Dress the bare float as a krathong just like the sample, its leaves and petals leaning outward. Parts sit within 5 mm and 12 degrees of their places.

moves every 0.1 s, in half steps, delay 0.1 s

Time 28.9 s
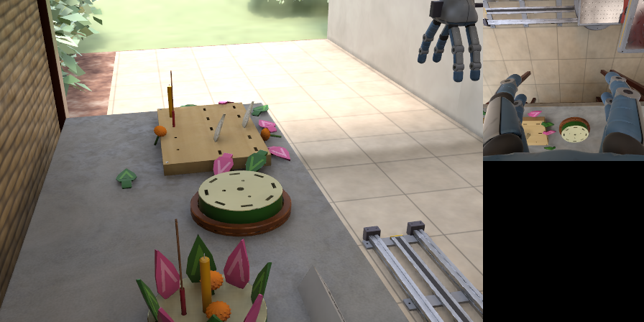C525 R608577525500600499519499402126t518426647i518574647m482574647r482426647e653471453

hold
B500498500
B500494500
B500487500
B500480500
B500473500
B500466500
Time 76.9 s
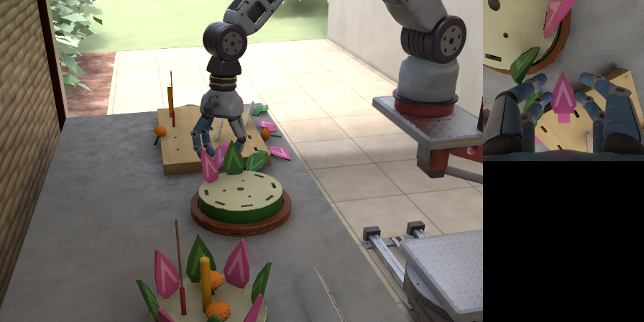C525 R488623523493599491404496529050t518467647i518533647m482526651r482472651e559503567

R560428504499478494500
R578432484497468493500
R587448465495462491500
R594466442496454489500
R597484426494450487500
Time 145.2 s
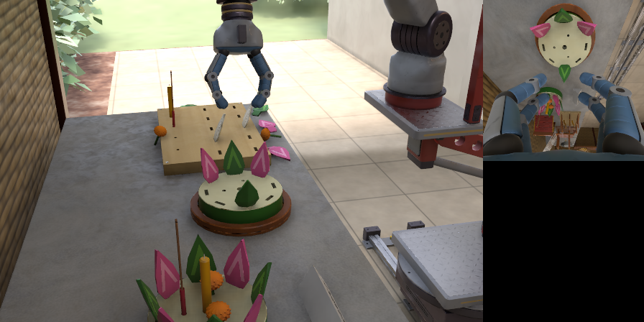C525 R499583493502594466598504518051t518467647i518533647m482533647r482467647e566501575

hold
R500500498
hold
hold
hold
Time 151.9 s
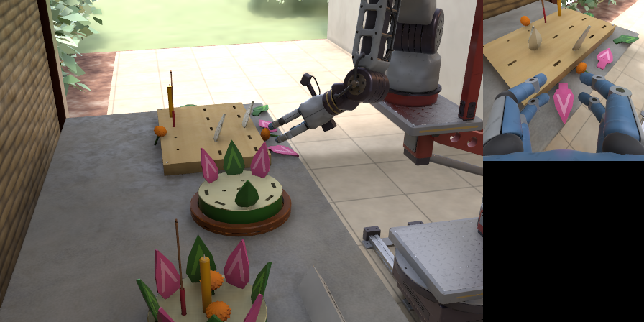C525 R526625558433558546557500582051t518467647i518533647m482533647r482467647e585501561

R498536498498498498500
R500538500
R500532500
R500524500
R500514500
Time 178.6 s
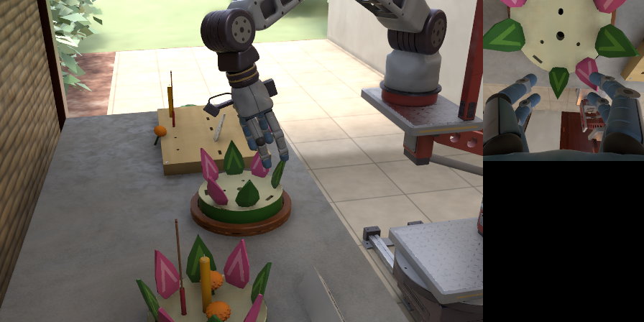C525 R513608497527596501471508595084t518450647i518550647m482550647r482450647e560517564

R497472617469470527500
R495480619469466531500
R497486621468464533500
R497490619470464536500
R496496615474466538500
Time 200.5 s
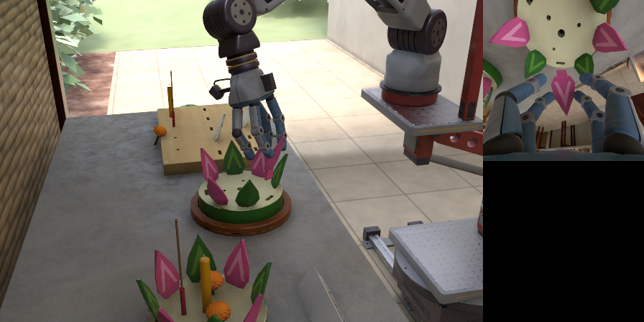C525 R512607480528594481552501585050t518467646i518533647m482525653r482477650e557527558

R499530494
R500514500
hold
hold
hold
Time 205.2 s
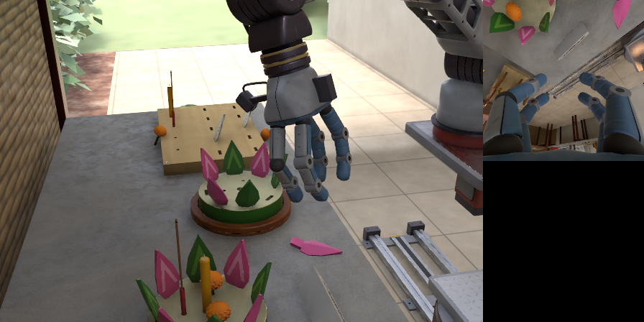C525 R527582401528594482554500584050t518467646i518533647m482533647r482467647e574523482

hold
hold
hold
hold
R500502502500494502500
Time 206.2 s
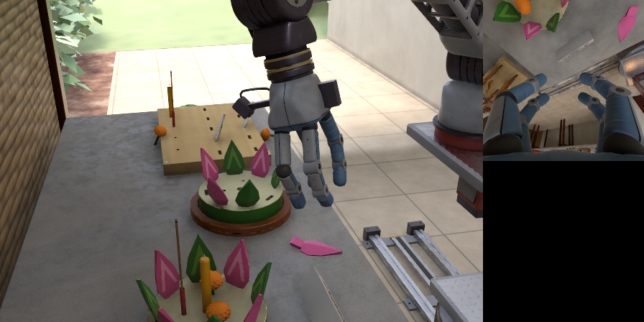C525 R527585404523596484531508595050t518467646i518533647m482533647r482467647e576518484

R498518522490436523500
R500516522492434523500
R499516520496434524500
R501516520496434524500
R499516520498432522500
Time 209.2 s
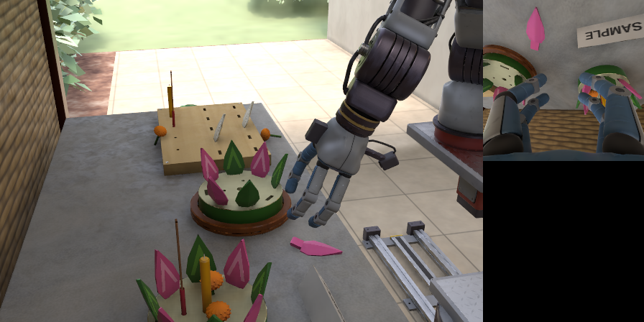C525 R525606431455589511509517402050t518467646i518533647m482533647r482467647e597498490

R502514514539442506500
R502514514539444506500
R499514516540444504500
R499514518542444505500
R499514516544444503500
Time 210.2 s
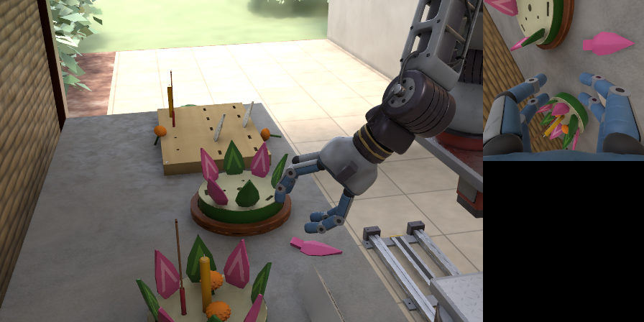C525 R525613440436574519573567483050t518467646i518533647m482533647r482467647e599500486

R499514518551452500500
R501514518553454500500
R499516518553454500500
R499518518555454501500
R499518520555456499500
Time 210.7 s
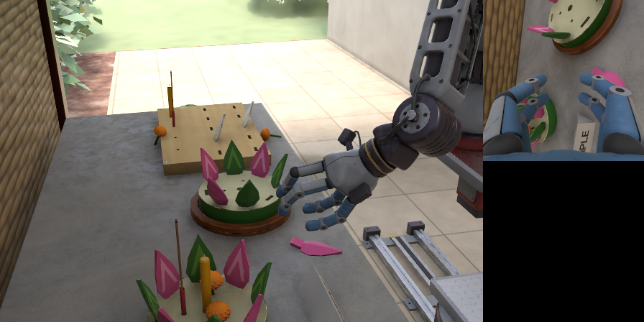C525 R524616445428565523568559543050t518467646i518533647m482533647r482467647e599502483

R501520520555458499500
R498518522557460499500
R498520522557462499500
R498520522555466497500
R498518522549470498500
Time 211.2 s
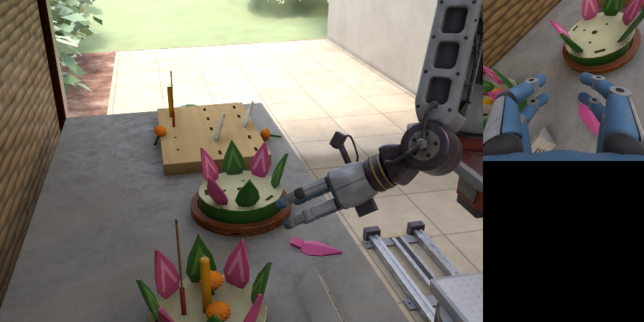C525 R524621450421556526546526585050t518467646i518533647m482533647r482467647e598506479

R499516518543474499500
R500512514533480499500
R500508510523488498500
R501506508514494498500
hold
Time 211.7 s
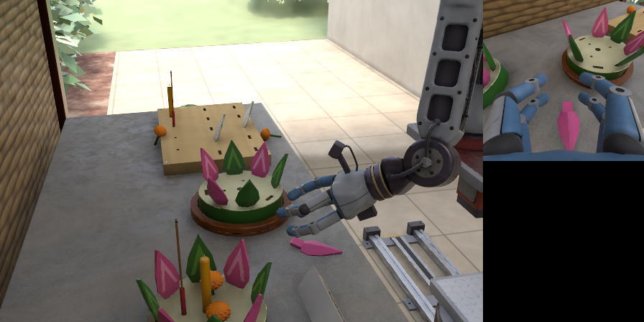C525 R524623454418550528532500595050t518467646i518533647m482533647r482467647e597509477

R500502502502498500500
R500500500
hold
hold
R498506502t500503500i500496500m500496500r500504500
R498516502t500505500i500495500m500495500r500505500
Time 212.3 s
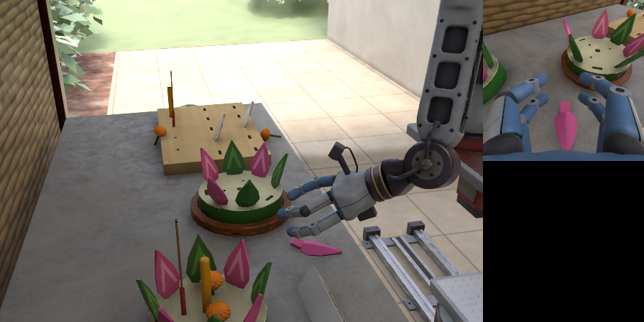C525 R524623454418550528532500595050t518467646i518533647m482533647r482467647e597509477

R497530504i500495500m500494500r500505500
R497540504t500505500i500495500m500494500r500505500
R497542504t500504500i500495500m500495500r500505500
R498536502t500501500i500499500m500498500r500501500
R500526500t500506498i500490497m500489497r500510497
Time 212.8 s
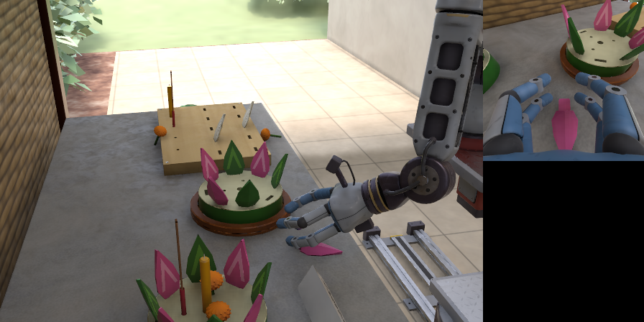C525 R523632455418550528532500595035t518474646i518525647m482524647r482475647e594515473

R500516498t500501500i500498500m500499500r500502500
R500508498t500503500i500496499m500496499r500505499
Rt500499501i500503501m500504501r500497501
hold
hold
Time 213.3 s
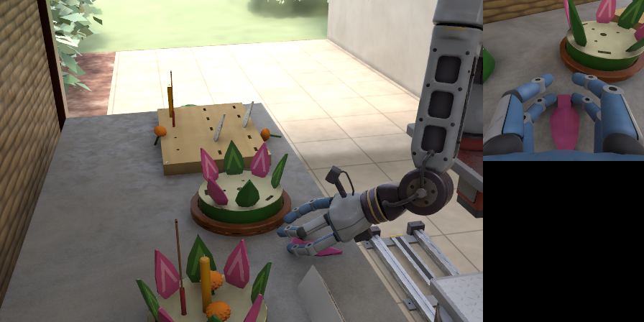C525 R523635454418550528532500595030t518477646i518523646m482522646r482477646e593517472

Rm500486498r500513498
Rm500485496r500515496
Rm500485496r500515496
Rm500483493r500516494
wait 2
Rm500483493r500516494
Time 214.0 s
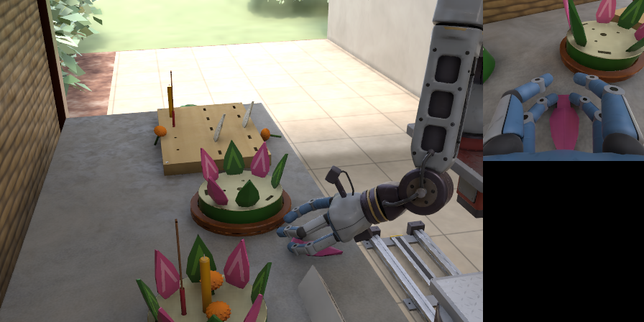C525 R523635454418550528532500595031t518477646i518523646m482516646r482483646e593517472

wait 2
R500488500
R502478500
R504468503493512493500
R506468503488526486500
R513468506483542481500
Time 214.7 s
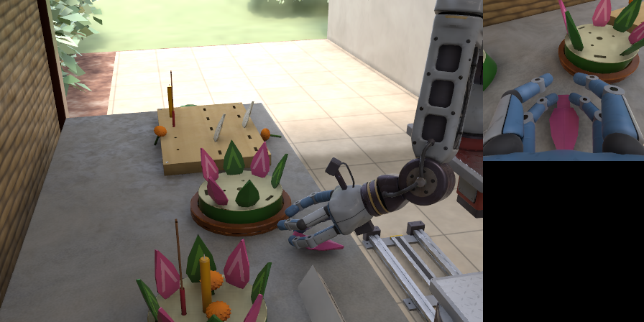C525 R524629455422555532539503592031t518477646i518523646m482516646r482483646e595512475

R523478510481552477500
R527486510481560477500
R527492508485564479500
R525498508493566483500
R525502510498568486500
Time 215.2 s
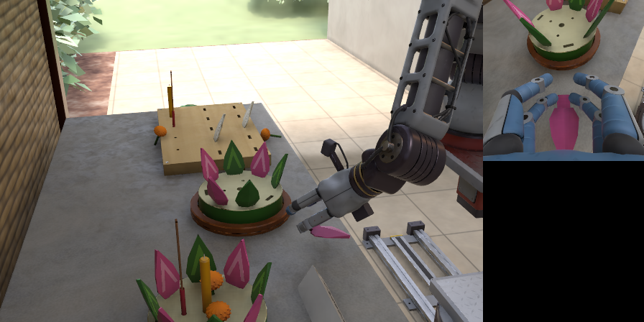C525 R531626458455571554579504561031t518476646i518523646m482516646r482483646e592511478

R525506510506568491500
R525506510509568493500
R524510512516566499500
R524510512520564499500
R525514510526558502500
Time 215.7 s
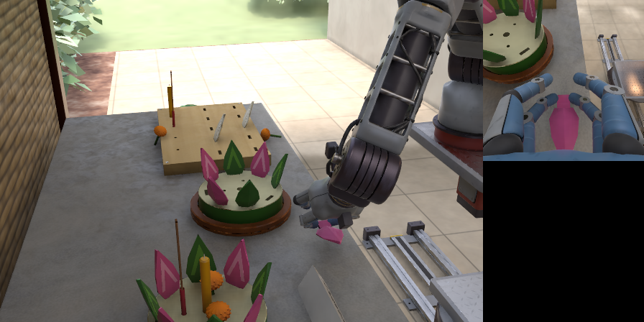C525 R539628460496566575600497508031t518476646i518523646m482516646r482483646e583525473

R522514512526550504500
R521518509524540504500
R515518508520530503500
R508520503512516502500
R504520503506506501500
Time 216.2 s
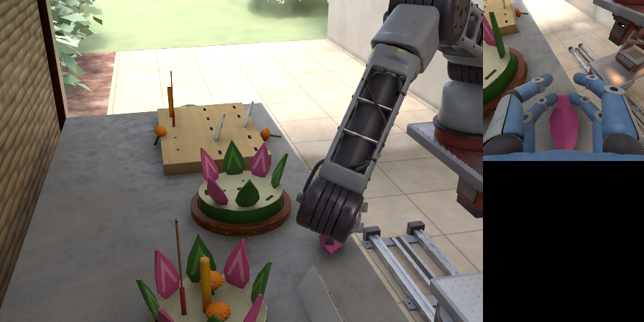C525 R544631463520552583597501476031t518476646i518523646m482516646r482483646e576540470

hold
hold
hold
hold
R500502500
R500504498
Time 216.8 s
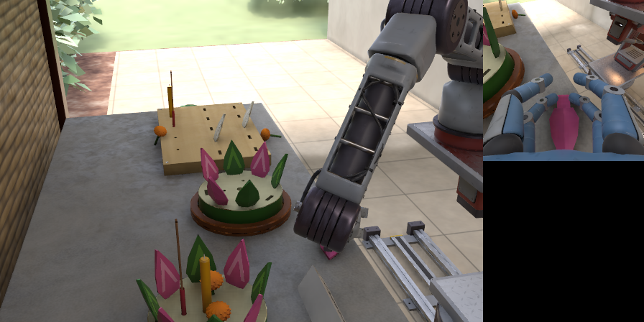C525 R544633463520551584597502476031t518476646i518523646m482516646r482483646e575541469

R500506498
R500506500
R500506500
R500506500
R500506500
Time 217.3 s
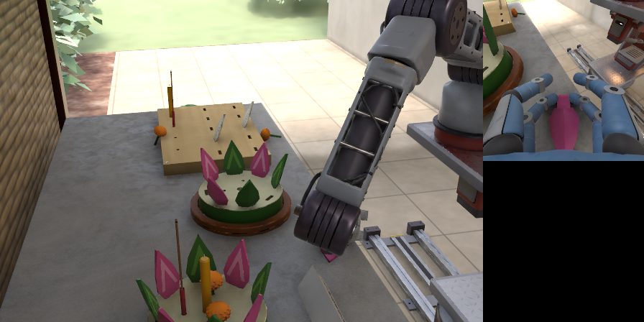C525 R544634463520551584597502476031t518476646i518523646m482516646r482483646e575542469

hold
R500500500
hold
hold
hold
hold
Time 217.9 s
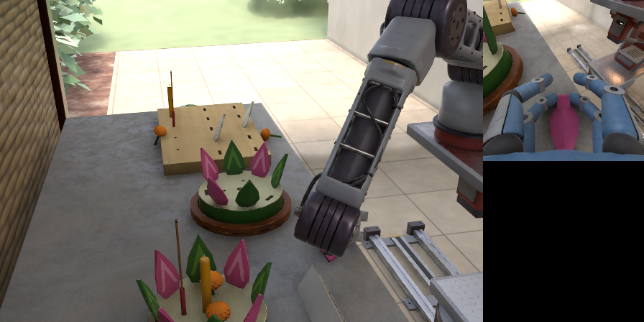C525 R544635463520551584597502476031t518476646i518523646m482516646r482483646e575542469

hold
R500500502m500497498r500502499
Rm500506500r500497500
Rm500509500r500496500
Rm500510500
Rr500499500
Rm500502501r500502500
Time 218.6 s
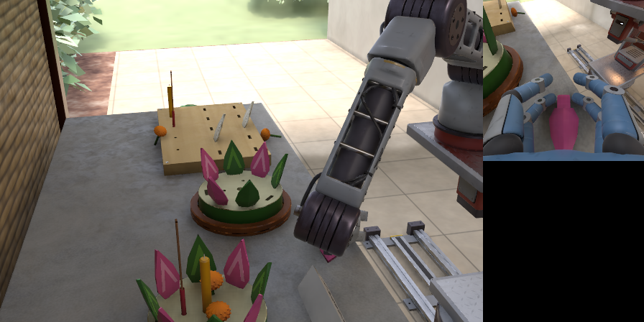C525 R544635463520551584597502476031t518476646i518523646m482524645r482479646e575542469

Rm500494501
Rm500491502
Rm500491501
Rm500488499
Rm500488497
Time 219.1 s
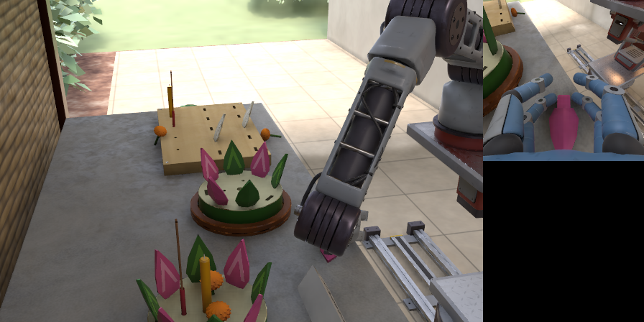C525 R544634463520551584597501476031t518476646i518523646m482519648r482481646e575542469

Rm500490495
Rm500497496r500502499
Rm500509499r500496499
Rm500512501r500496499
Rm500516503r500495500
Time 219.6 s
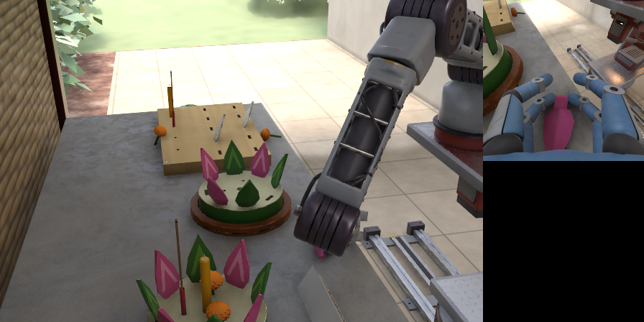C525 R544635463520551584597502476031t518476646i518523646m482518645r482478646e575542469

Rm500508502r500498501
Rm500504502r500501501
Rm500501502
Rm500499502
Rm500498502
Rm500496501
Rm500496500
Rm500496498
Rm500497497
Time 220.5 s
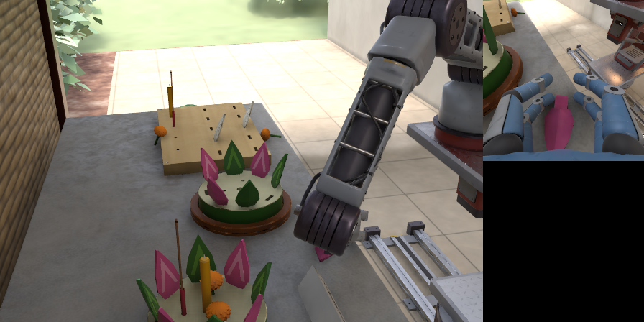C525 R544634463520551584597501476031t518476646i518523646m482524648r482476647e575542469

Rm500499497
R498500500m500502499
R500490500m500503501
R500478500500502502500m500502501
R500476500494508511500
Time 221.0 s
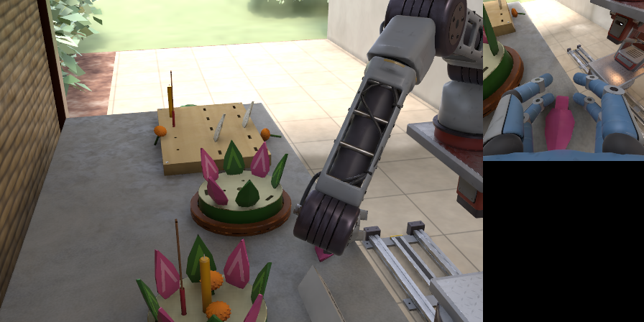C525 R544633463520551583597502475031t518476646i518523646m482524646r482476647e575541469

R500480500488514524500
R500486502480522537500
R500488502475530545500
R499492504472536548500
R500492502470540548500
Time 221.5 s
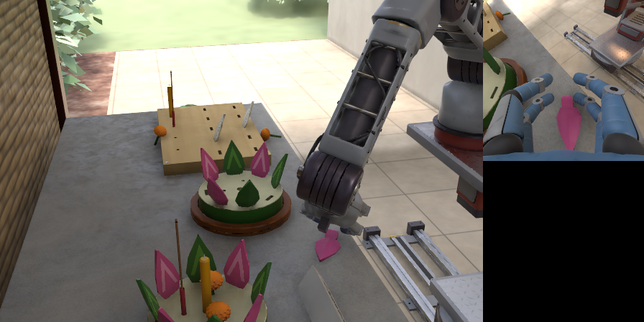C525 R544630463517569570585526454031t518476646i518523646m482524646r482476647e578525476

R502492502469544544500
R500492502469546542500
R500494502470548538500
R499492504468548535500
R499492504467550531500
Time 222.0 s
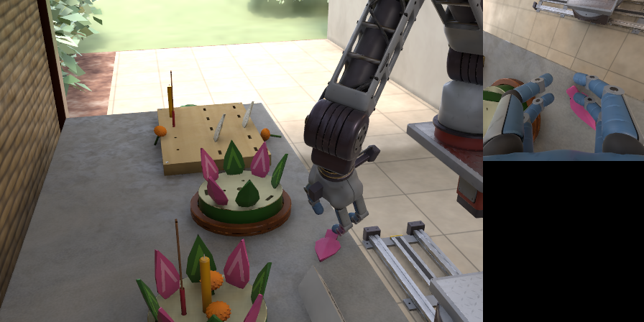C525 R544629463511589544548534419031t518476646i518523646m482524646r482476647e583509488

R501492504467552529500
R500496502466554525500
R502496502464554523500
R499496504463554518500
R501496504463554514500
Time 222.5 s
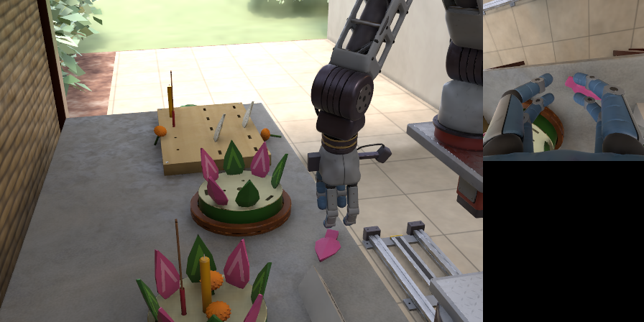C525 R544628462503599513499513401031t518476646i518523646m482524646r482476647e588496500

R499496504462556510500
R502496502463556506500
R501496504461556502500
R502498502460554500500
R499498504464546498500
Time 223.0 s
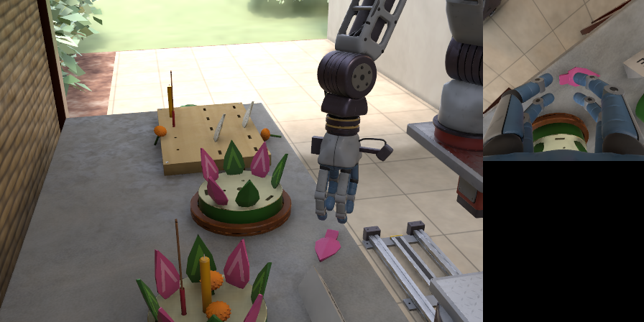C525 R544627462495598480452481414031t518476646i518523646m482524646r482476647e590490511

R500498502470538495500
R500498500473534494500
R500498500473532494500
R500498502473532492500
R500498502473532490500
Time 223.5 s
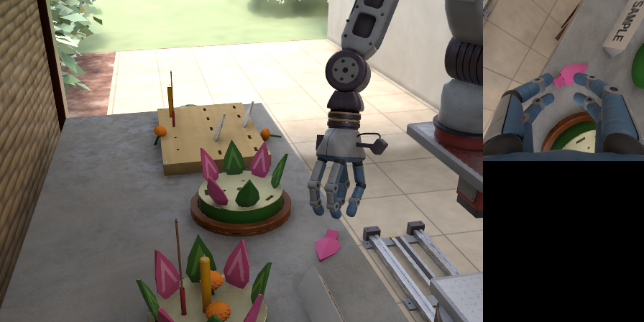C525 R544627462490591460428466439031t518476646i518523646m482524646r482476647e589488516

R500498500468536487500
R500498500460542483500
R498498502455546479500
R498498502453544474500
R498498502454542472500
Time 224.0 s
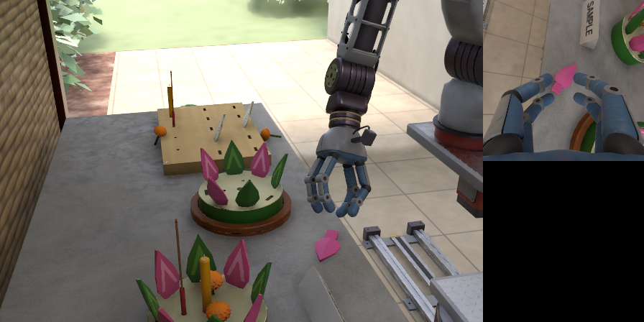C525 R544626462484574434407467485031t518476646i518523646m482524646r482476647e584490519

R498498502454540470500
R498500502454534468500
R500500502458528469500
R500500502464522474500
R500498500471518479500
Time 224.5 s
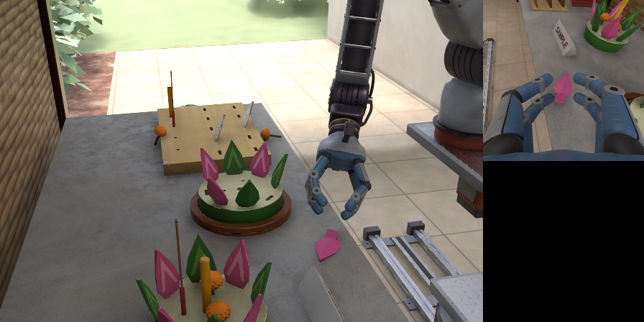C525 R543625462479552417402491519031t518476646i518523646m482524646r482476647e572498521

R500500500478512484500
R500500500486508488500
R500502500491504492500
hold
hold
